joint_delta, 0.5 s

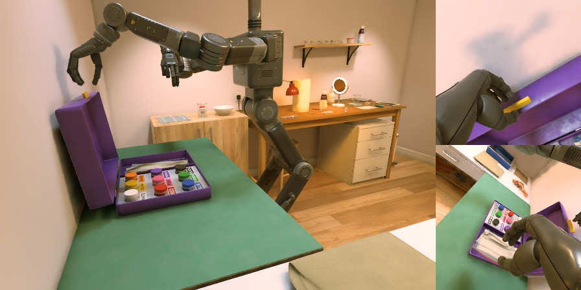R joints 75 21 -59 101 90 -78 -14, 395 51 352, 0 5 -100, 0 100 5, 28, tips 15 25 124, 23 69 125, 6 69 125, -10 40 66, -22 39 60. L joints 85 37 -56 55 60 -70 20, 690 341 398, 11 -10 -99, -99 -10 -10, 24, tips 15 -27 124, 21 -66 125, 4 -66 126, -12 -67 122, -28 -69 109. Torso joints 380. Base. Camera 457 1278 440, -19 -93 -31, -98 21 -4

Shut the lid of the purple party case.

R500500500500500500500499t500500500i500500500m500501500r500500500l501500499 L505478501443499523468499t500500499i500500500m500500500r500500500l500499500 B500500500
